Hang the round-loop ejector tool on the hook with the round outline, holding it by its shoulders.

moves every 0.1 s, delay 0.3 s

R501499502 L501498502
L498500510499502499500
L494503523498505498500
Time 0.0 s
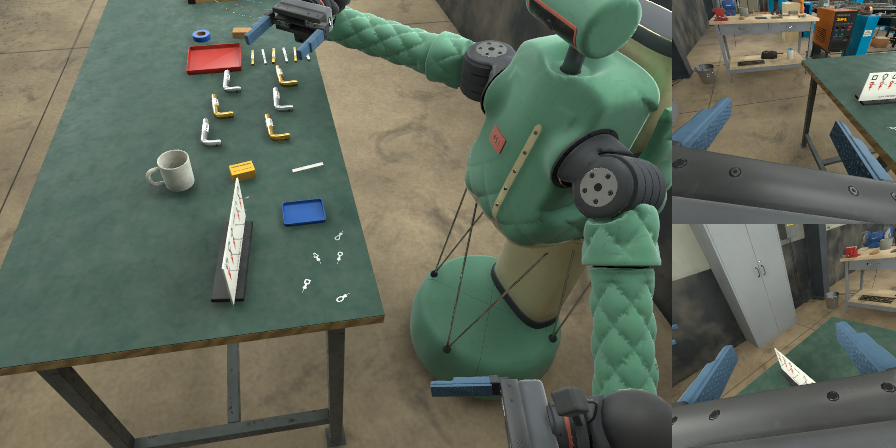C547 R472607465449514415414501552110e495662620 L530644301403524509514522597110e639741316

L490506538496508496500
L487509550495510495500e493496498
L485511555494512494500e490495497
L484512558494513494500e488493496
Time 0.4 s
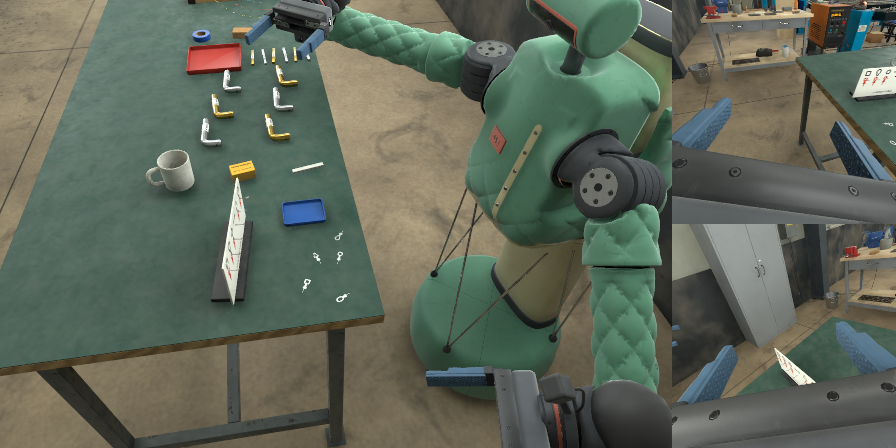C547 R472608465449514415414501552110e495662620 L529645306404526512518522596110e639741316

L485513557494513493500e487491495
L485513557494514493500e484490495
L486514556494514493500e481489495
L485515557493515493460e477488495
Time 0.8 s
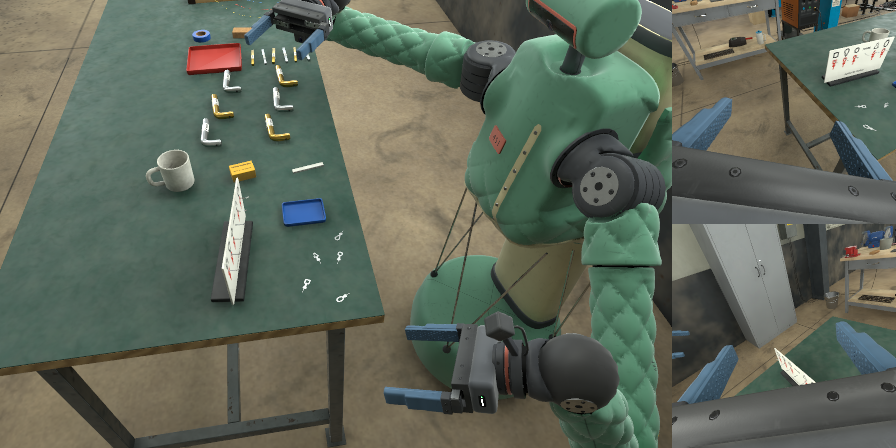C547 R472608465449514415414501552110e495662620 L522651330411536526537528588110e637738315

L485516556493516492460e472488496
L486516555493516492460e467489499
L487517554493517492460e464491501
L488518552492517492460e461491504
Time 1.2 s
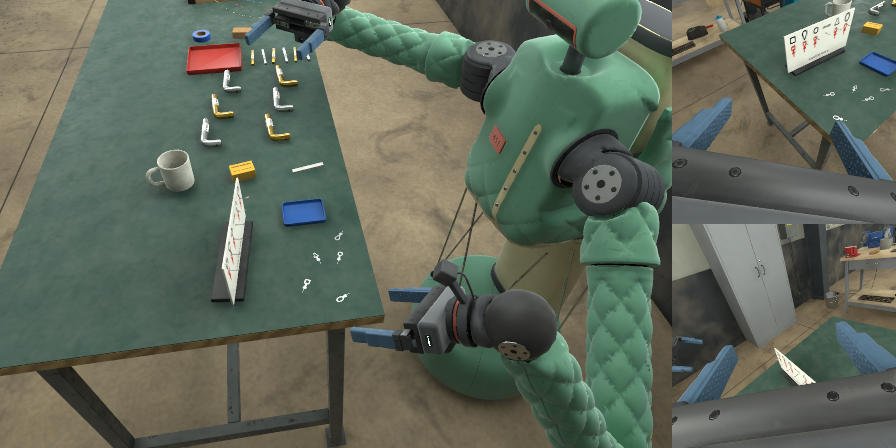C547 R472608465449514415414501552110e495662620 L515658353422548539557531576108e630734312

L489517547492516492460e461492506
L490517545493516492479e460494509
L491518542493517491500e460495510
L492518538493517492500e461495512
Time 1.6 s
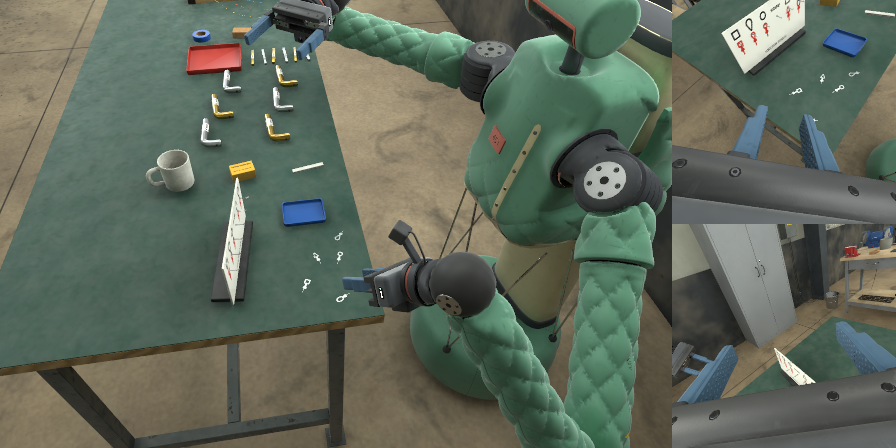C547 R472608465449514415414501552110e495662620 L510666375439562549576531557026e616729312

L493518535492516492500e464494511
L494518532492516492500e473484502
R502498500 L495518530493516492500e481471493
L497518525493516492500e483470493
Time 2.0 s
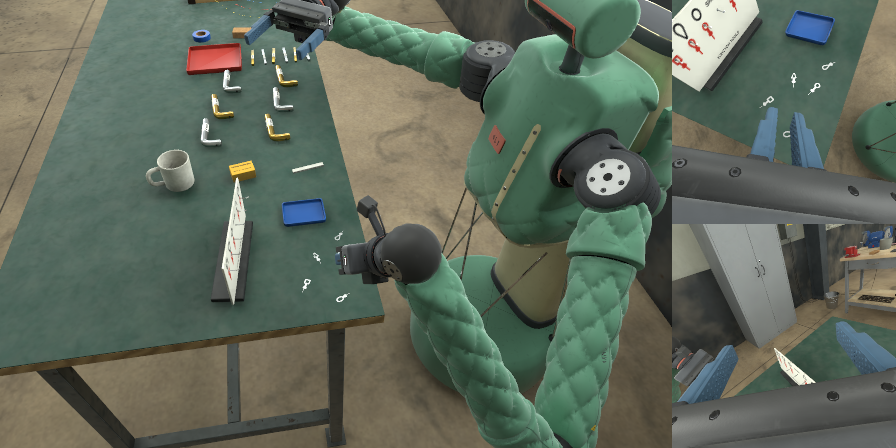C547 R472608465449514415414501552110e495662620 L505674392460574554591525533016e600726316

L498518522493516492500e481474497
L498519519493516492500e481472497
L499520516493516492500e482467496
L500519513493516492500e483466496
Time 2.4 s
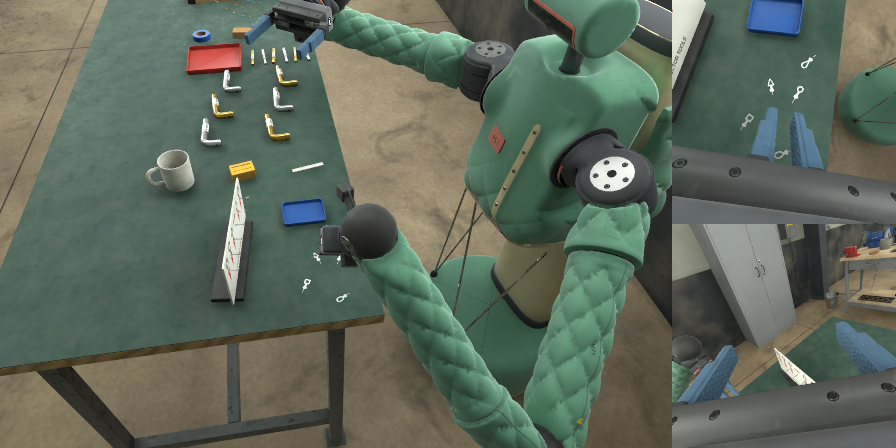C547 R472608466449514415414501552110e495662620 L503683405482583552598516508016e591716315

L501517510494514493500e485476499
L501515507495509496500e489486501
L501511504497505498500e494491500
L502504501499502499500
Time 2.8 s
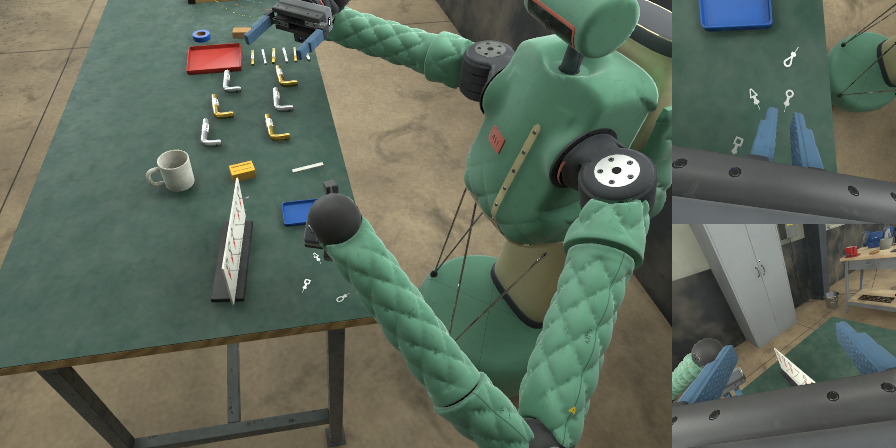C547 R472608465449514415414501552110e495662620 L502691411504589545599504484016e583703313

hold
hold
hold
hold
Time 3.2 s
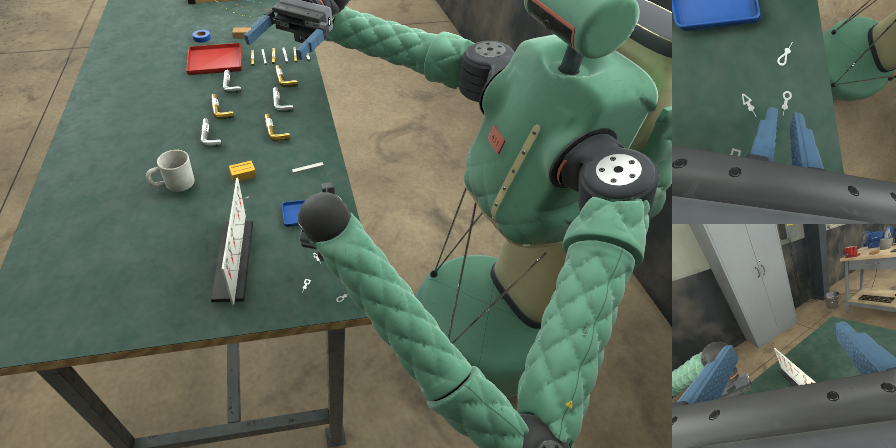C547 R472608466449514415414501552110e495662620 L503695413510591541597500477016e581698312

hold
L502498499
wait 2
L501499501
L503505507
L505511514
L505516515
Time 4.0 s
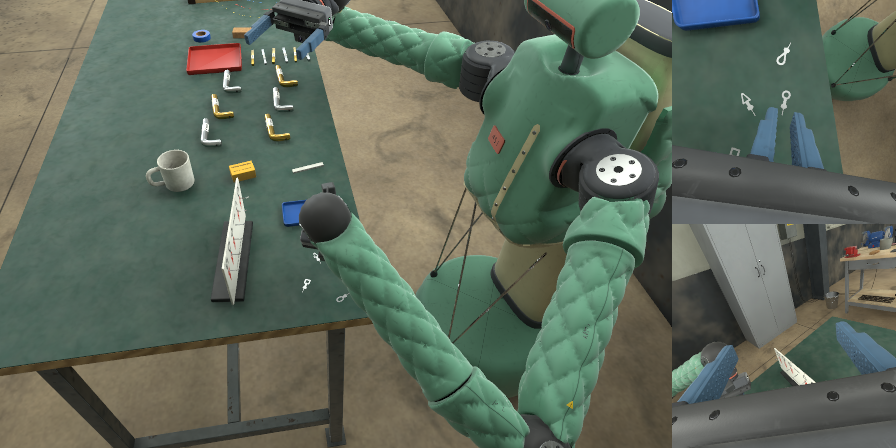C547 R472608466449514415414501552110e495662620 L503695413510591541597500477016e581698312

L504518512
L503514506
L502509502
L502504500
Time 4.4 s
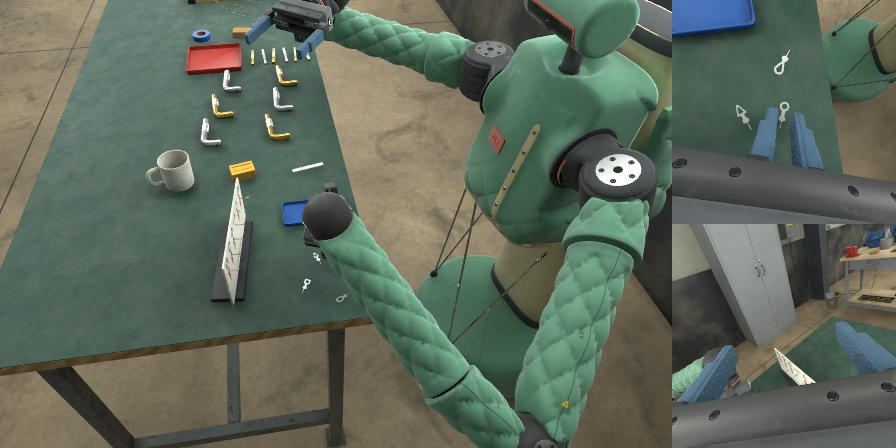C547 R472608466449514415414501552110e495662620 L504700417510591541597500477016e580700314

hold
hold
L501500500500500500492
hold
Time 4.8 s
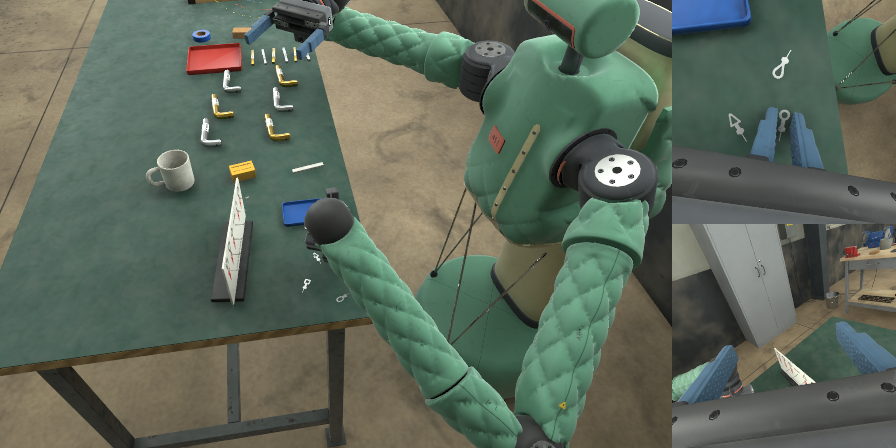C547 R472608466449514415414501552110e495662620 L504704419510591541597500477016e581703314

hold
hold
L501500500
L501500499500496500500
L501500497500492500500
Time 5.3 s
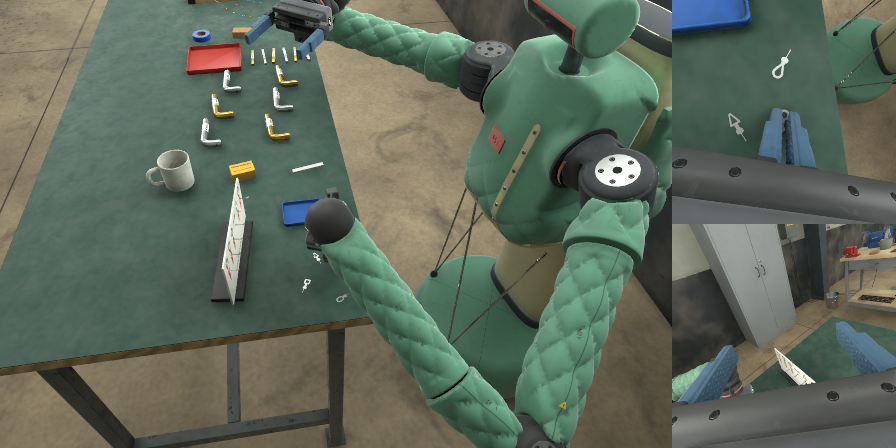C547 R472608466449514415414501552110e495662620 L504704419510591541597500477006e581703314

L501500496500487500500
L501500496500483500500
L501500496500480500500
L501500497500480500500
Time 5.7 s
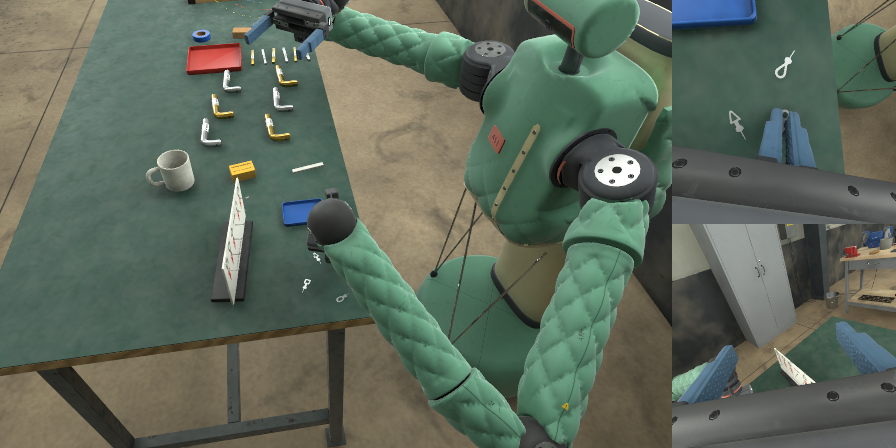C547 R472608466449514415414501552110e495662620 L504704419507591542598500483006e582703313

L502500497500480500500
L503500497500480500500
L503500496500480500500
L504500496500480500500
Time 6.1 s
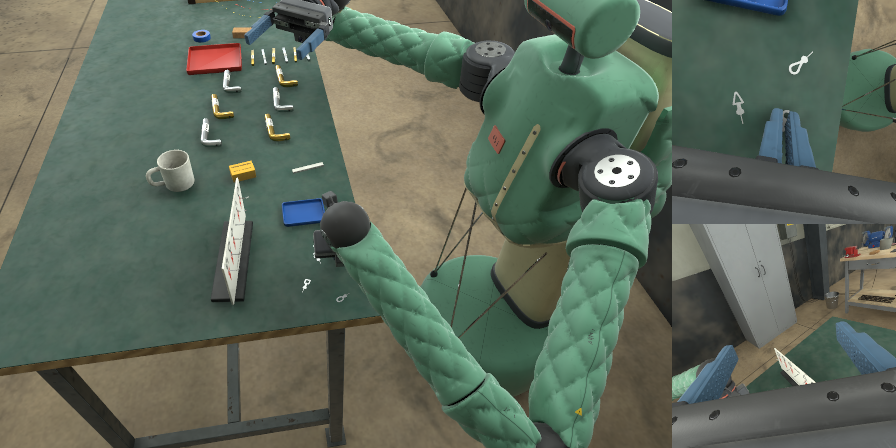C547 R472608465449514415414501552110e495662620 L504704417496590542600500509006e587703311

L504500495500481500500
L505500496500481500500
L505500496500480500500
L506500497499481500500
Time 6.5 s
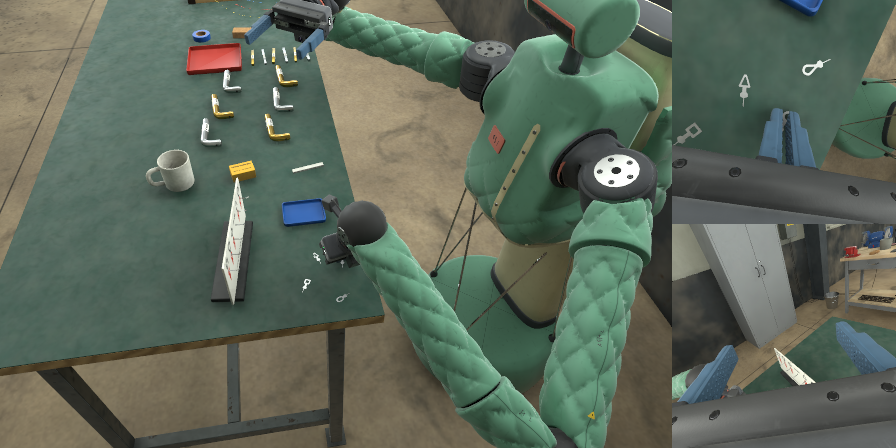C547 R472608466449514415414501552110e495662620 L505704416483590539592500540006e592702308

L505500497499481500500
L506500497500481499500
L506500497500480499500
L507500498500481500500
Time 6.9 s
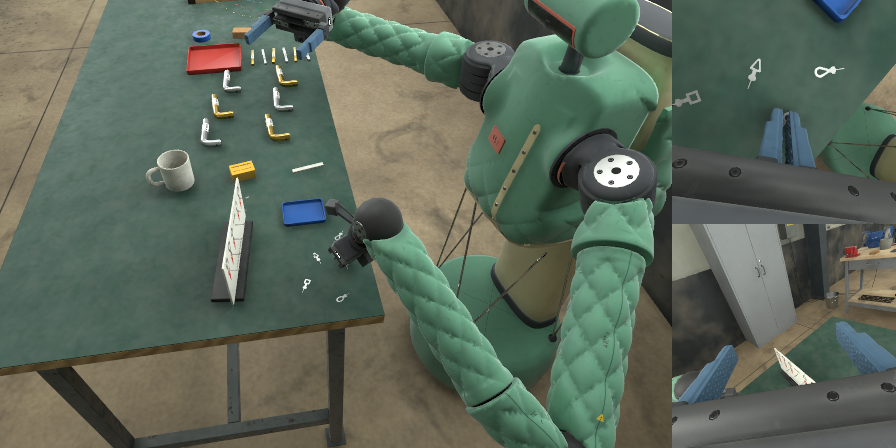C547 R472608466449514415414501552110e495662620 L507704415472590533577501564005e595701307

L506500499500480500500
L505500499500480500500
L505500500499481499500
L505500501499481499500
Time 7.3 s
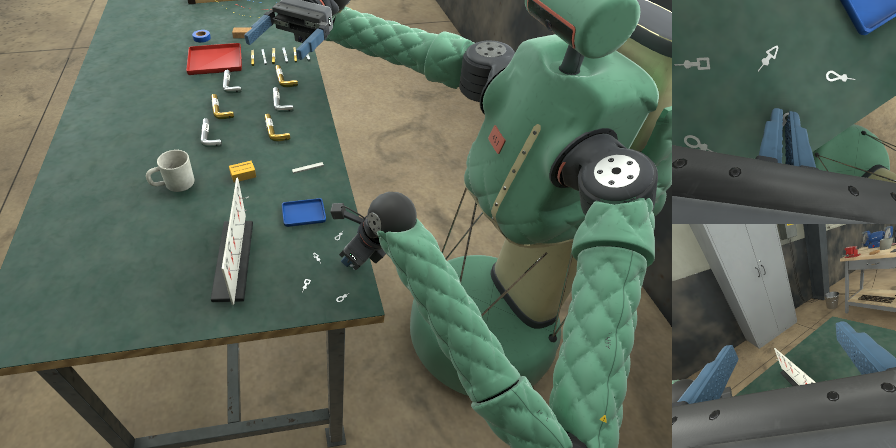C547 R472608465449514415414501552110e495662620 L508704414465590525558500581006e596701306

L505500501500481499500
L506500501500481499500
L507500501500481498500
L505500501500481498500e485499507
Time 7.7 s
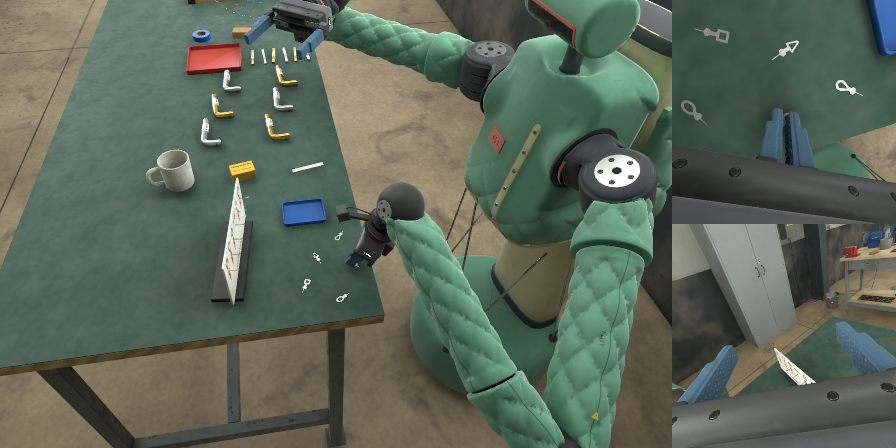C547 R472608466449514415414501552110e495662620 L510704414460591512529500596005e593701307

L505500501500481498500e486486503
L506500502500481498500e487471498
L506500502500480498500e486465498
L506500503500482498500e487467498
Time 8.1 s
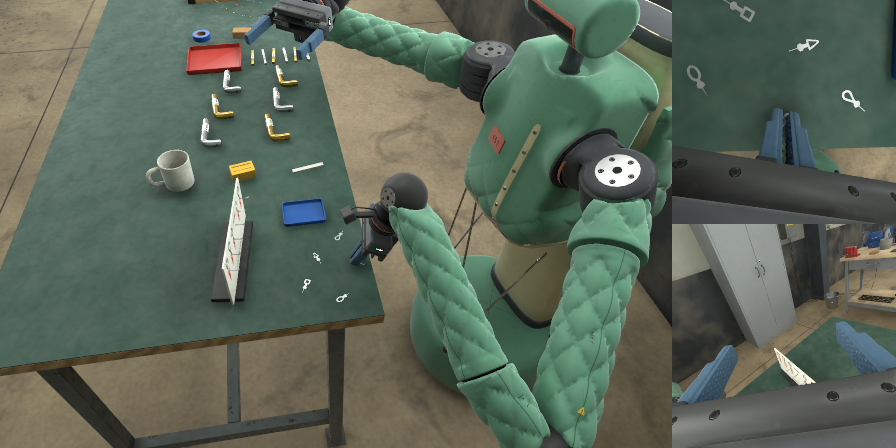C547 R472608466449514415414501552110e495662620 L512704414460592501502500600006e588701310

L507500504500492498500e493480498
L509500504501502498500
L508500503
hold
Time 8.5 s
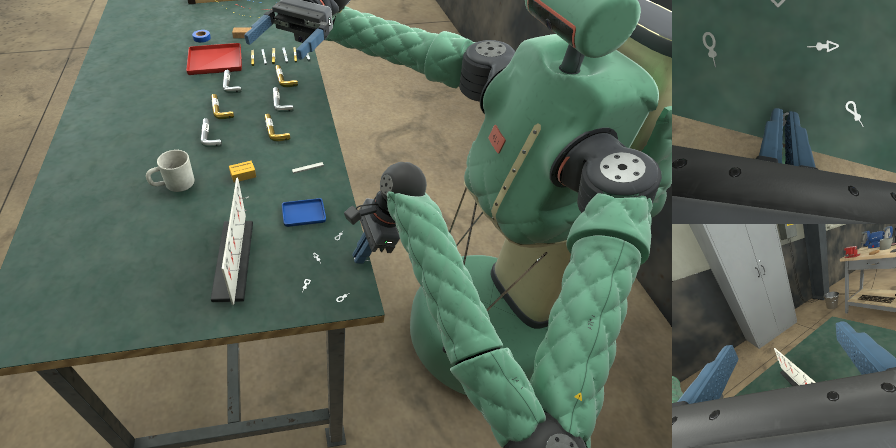C547 R472608466449514415414501552110e495662620 L514704415463593491477500597005e582688309

L502500500
hold
L502500500
L504500501e501496499
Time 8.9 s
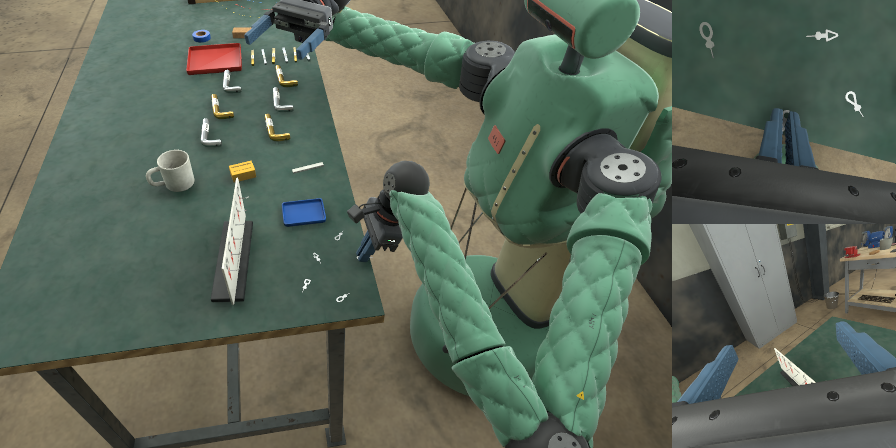C547 R472608466449514415414501552110e495662620 L516704416464593492479500598006e582686309

L507500502500499500500e501493498
L508500502500500500500e503490496
L508500502500503500510e504490497
Le504495497
L504500501500502499500
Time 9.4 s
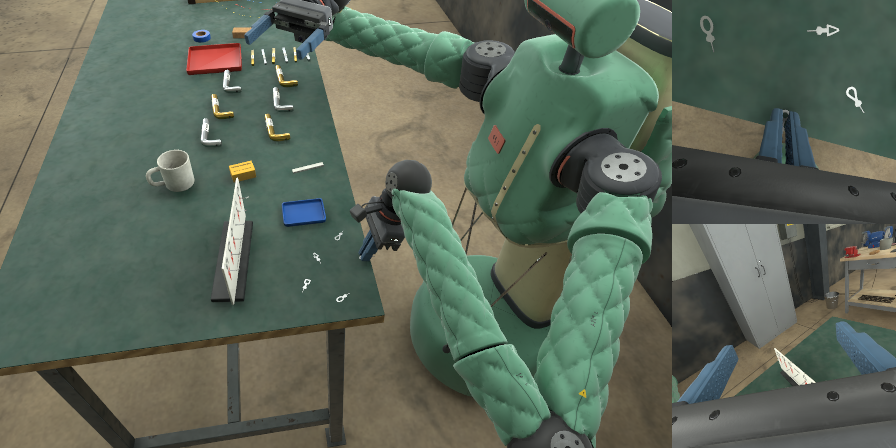C547 R472608466449514415414501552110e495662620 L518704417464593492478500598006e582683308

hold
L502500500
L505500500501501500500
L509501501501502500500
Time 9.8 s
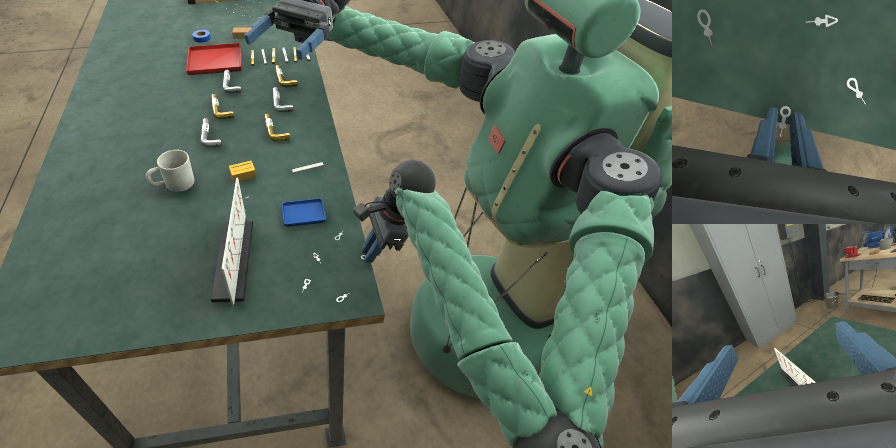C547 R472608466449514415414501552110e495662620 L519705417464593493481500598015e583680307

L510500502500502500500
L509500502500502500500
L506502501
L503505500500501500500
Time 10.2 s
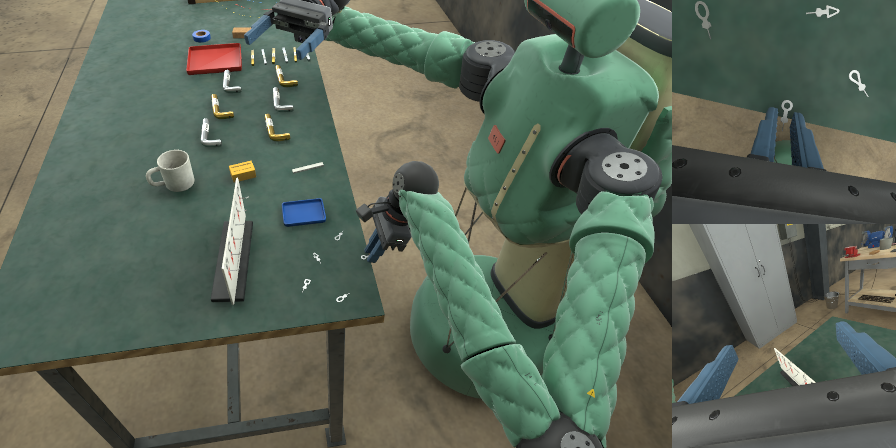C547 R472608466449514415414501552110e495662620 L521705418465593494483500598016e584681307

hold
hold
L501499500
hold
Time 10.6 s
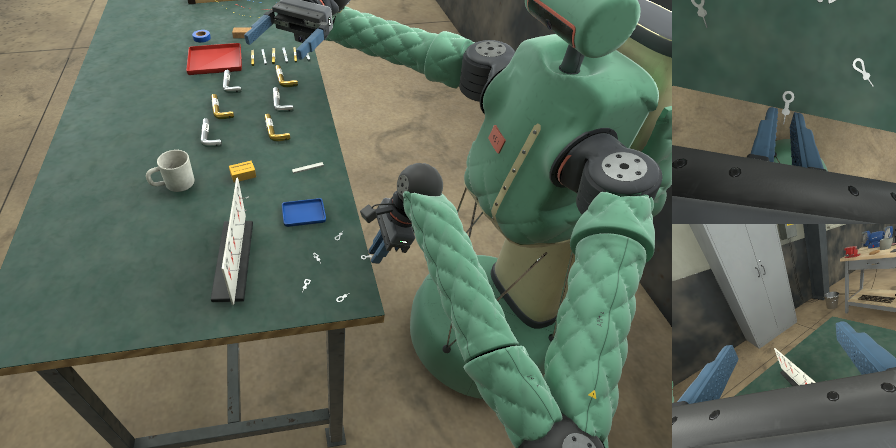C547 R472608466449514415414501552110e495662620 L523707418465593495485500599016e585682306

L501499500500500500484
hold
hold
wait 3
L501495500
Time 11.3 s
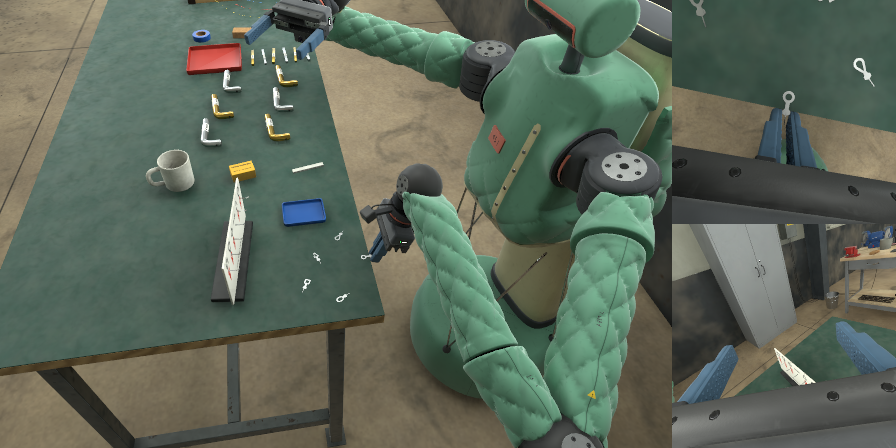C547 R472608466449514415414501552110e495662620 L523707418465593495485500599007e585682306

L501490500500500501500
L498482499500500503500
L493476498500501505500
L483473496499502510500
L472472495498502516500
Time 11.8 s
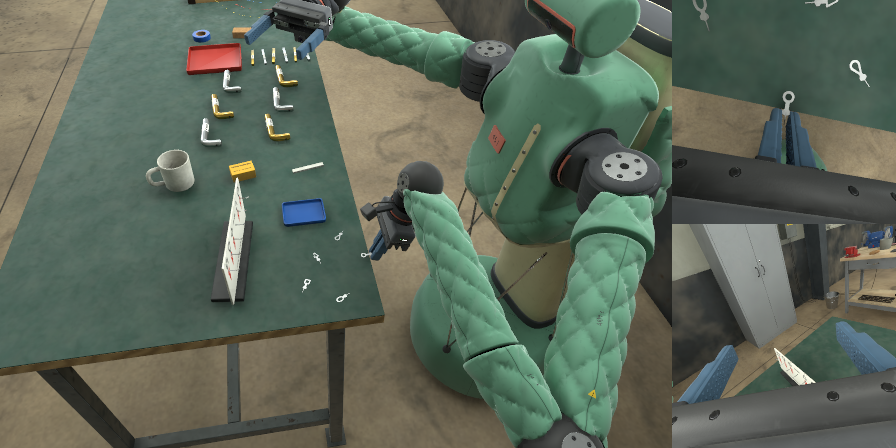C547 R472608466449514415414501552110e495662620 L523705418464593495485500599007e585681306

L462473493498503519500e503493498
L455476492498503519500
L450479491498503519500
L447482491499503519500
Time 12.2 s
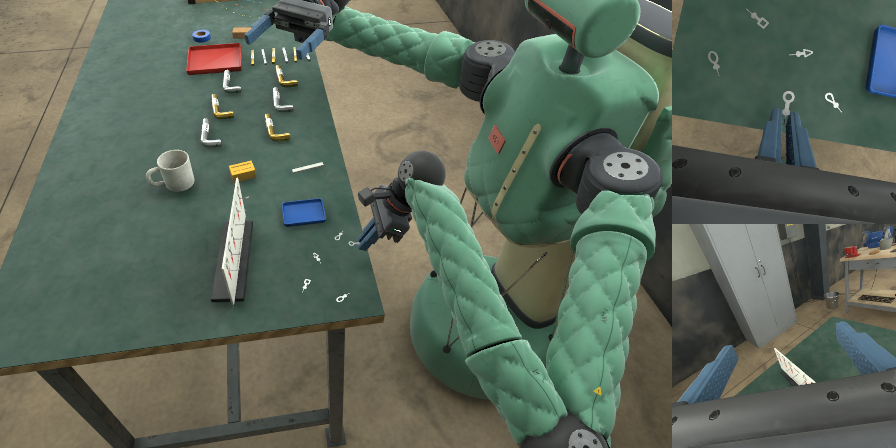C547 R472608466449514415414501552110e495662620 L516695417451587494487499599007e584677306

L445485491499503519500e499511502
L444489492498503520500e497513503
L446492493498503520500e497517503
L451496494498503519500e497520504
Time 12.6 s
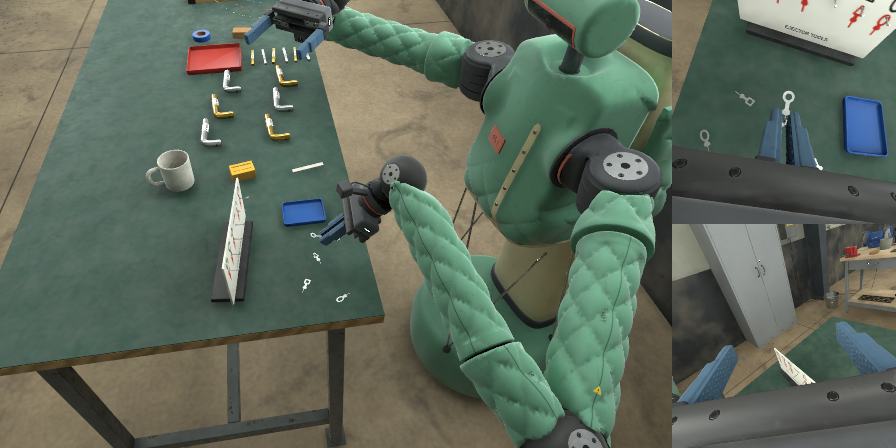C547 R472608466449514415414501552110e495662620 L495686414430572495492499600007e584677306

L462499496499502514500
L473500497500501509500
L487500498500501504500
hold
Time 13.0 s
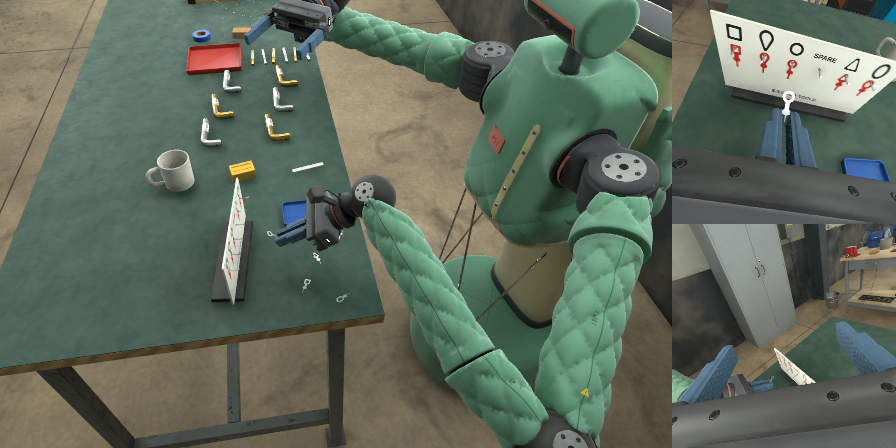C547 R472608466449514415414501552110e495662620 L470683411412548497497500600007e583682308

hold
hold
L495501501
L489503502
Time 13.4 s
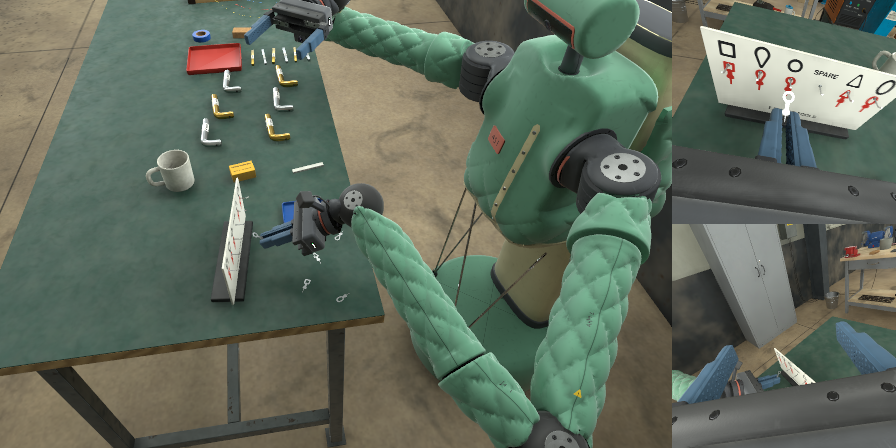C547 R472608466449514415414501552110e495662620 L465684410410544498498500600007e582685309

L487503501
L490502499
L493502499
L496502500
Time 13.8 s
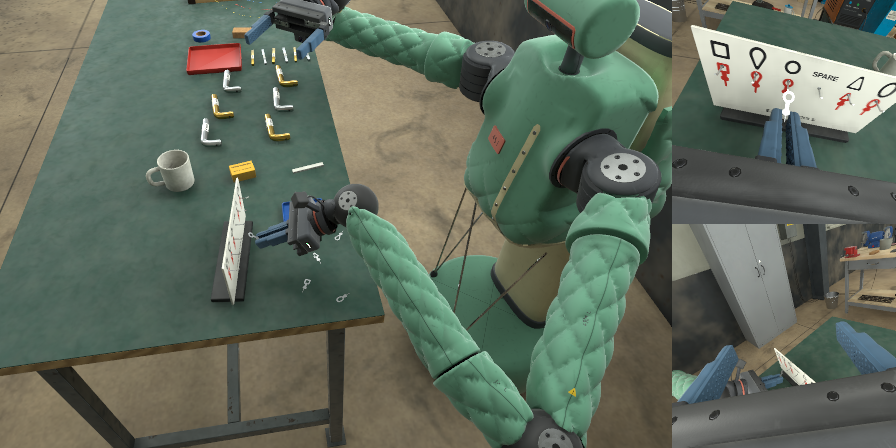C547 R472608466449514415414501552110e495662620 L462684411410544498498500600007e580686310

L496503500500500502500
L495503500500501504500e500506502
L494503499500501505500
L494501499500500505500
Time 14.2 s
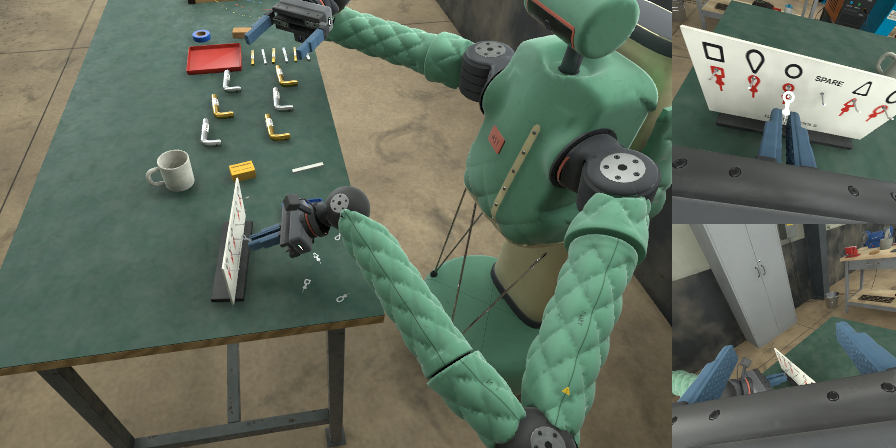C547 R472608466449514415414501552110e495662620 L458686411410543498498500600007e578687311

hold
hold
hold
hold
